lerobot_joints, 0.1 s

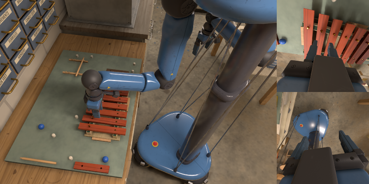R joints 4 -40 142 0 -102 1, 195 -224 126, 0 0 -100, -7 -100 0, 94. L joints 70 -7 119 0 -112 -25, 185 499 123, 0 0 -100, 71 -71 0, 34. Torso joints 770. Base. Camera -307 695 930, 46 -41 -79, -62 -79 4
{"right_j1.pos": 3.5, "right_j2.pos": -39.8, "right_j3.pos": 141.5, "right_j4.pos": -0.2, "right_j5.pos": -101.6, "right_j6.pos": 0.5, "right_grip.pos": 100, "left_j1.pos": 69.8, "left_j2.pos": -6.6, "left_j3.pos": 119.0, "left_j4.pos": 0.1, "left_j5.pos": -112.2, "left_j6.pos": -24.9, "left_grip.pos": 36, "t1.pos": 770.1, "forward.pos": 0.0, "left.pos": 0.0, "turn_left.pos": 0.0}

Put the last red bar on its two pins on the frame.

{"right_j1.pos": 3.4, "right_j2.pos": -39.8, "right_j3.pos": 141.5, "right_j4.pos": -0.2, "right_j5.pos": -101.6, "right_j6.pos": 0.6, "right_grip.pos": 100, "left_j1.pos": 78.4, "left_j2.pos": -3.1, "left_j3.pos": 115.1, "left_j4.pos": 0.0, "left_j5.pos": -111.9, "left_j6.pos": -33.5, "left_grip.pos": 40, "t1.pos": 770.0, "forward.pos": -0.1, "left.pos": 0.1, "turn_left.pos": 0.0}
